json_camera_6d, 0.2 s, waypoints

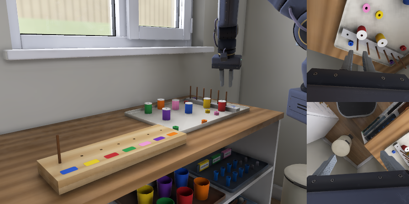R 602 -223 928, 0 97 23, -100 2 -8, 110. L 310 -79 1055, 12 89 44, -89 -10 45, 22. Base. Camera 289, 0 -97 -23
{"right": {"position": [0.602, -0.223, 0.928], "rotation": [0.079, 0.228, -0.971, -0.997, 0.021, -0.076], "gripper": 0.110}, "left": {"position": [0.310, -0.079, 1.055], "rotation": [-0.446, 0.445, -0.776, -0.887, -0.105, 0.450], "gripper": 0.022}, "base": [0.000, 0.000, 0.000]}

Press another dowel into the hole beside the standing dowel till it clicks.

{"right": {"position": [0.602, -0.223, 0.928], "rotation": [0.079, 0.228, -0.970, -0.997, 0.020, -0.076], "gripper": 0.110}, "left": {"position": [0.318, -0.072, 1.067], "rotation": [-0.470, 0.449, -0.760, -0.874, -0.112, 0.474], "gripper": 0.022}, "base": [0.000, 0.000, -0.001]}
